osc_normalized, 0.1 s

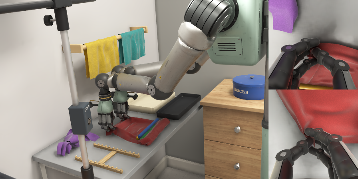R 634 -25 796, 0 2 -100, -12 99 2, 0, tips 0 -9 144, 23 -7 143, 0 8 149, -23 -6 143. L 626 108 793, 0 0 -100, 19 -98 0, 0, tips 0 7 144, 23 3 143, 0 -10 148, -23 7 143. Base. Camera -245 1092 1393, 55 -78 -31, -83 -55 -9

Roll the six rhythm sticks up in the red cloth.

[-0.028, -0.001, 0.056, 0.004, -0.030, -0.006, 1.00, 0.000, 0.000, 0.000, 0.000, 0.000, 0.000, 0.000, 0.000, 0.000, 0.000, 0.000, 0.000, -0.031, -0.006, 0.051, 0.002, -0.033, -0.013, 1.00, 0.000, 0.000, 0.000, 0.000, 0.000, 0.000, 0.000, 0.000, 0.000, 0.000, 0.000, 0.000, 0.000, 0.000, 0.000]
